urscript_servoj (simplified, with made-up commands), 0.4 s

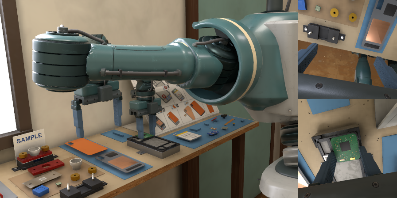R joints 86 4 -100 80 -88 77 -105, 440 59 38, -5 6 -100, -1 -100 -6, 45. L joints 124 79 -119 129 -83 89 -132, 335 322 154, 0 0 -100, 0 -100 0, 110. Torso joints 355. Base. Camera -340 779 415, 71 -67 -23, -69 -72 -4
right: servoj([1.5034, 0.0779, -1.7493, 1.3922, -1.5399, 1.3370, -1.8281])
right: rq_move(151)
left: servoj([2.1618, 1.3859, -2.0815, 2.2442, -1.4479, 1.5601, -2.3095])
left: rq_move(0)
set_torso([0.355])
set_base([0.000, 0.000, 0.0000])

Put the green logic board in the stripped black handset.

right: rq_move(142)
set_base([0.000, 0.000, -0.0001])
